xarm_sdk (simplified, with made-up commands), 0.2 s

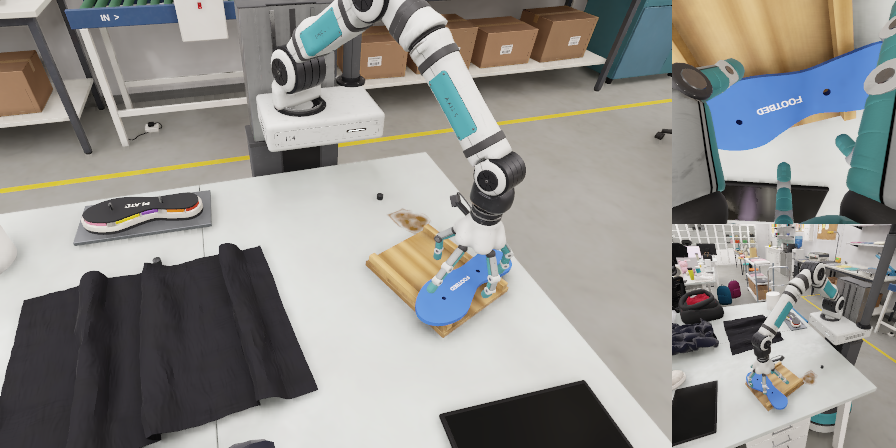R 613 251 92, 0 0 -100, 78 63 0, 124, tips 0 -70 146, 113 -37 129, 41 57 147, -41 56 147, -113 -36 129. Base. Camera 1130 -211 765, -72 22 -66, 28 96 2
arm.set_servo_cartesian([613.3, 250.6, 92.4, -179.9, 0.2, 128.8])
arm.set_gripper_position(665)
arm.move_thumb(0.0, -69.9, 146.4)
arm.move_index(113.2, -36.8, 128.9)
arm.move_middle(41.0, 56.7, 146.8)
arm.move_ring(-41.1, 56.5, 146.7)
arm.move_little(-112.9, -36.3, 128.8)
base.move(0.0, 0.0, 0.0)

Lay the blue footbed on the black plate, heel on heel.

arm.set_servo_cartesian([613.4, 248.7, 85.8, -179.9, 0.2, 128.8])
arm.set_gripper_position(633)
arm.move_thumb(0.0, -64.9, 146.4)
arm.move_index(112.3, -36.4, 129.3)
arm.move_middle(39.0, 53.7, 146.8)
arm.move_ring(-38.6, 53.5, 146.7)
arm.move_little(-113.0, -36.3, 128.7)
base.move(-0.1, 0.0, 0.0)
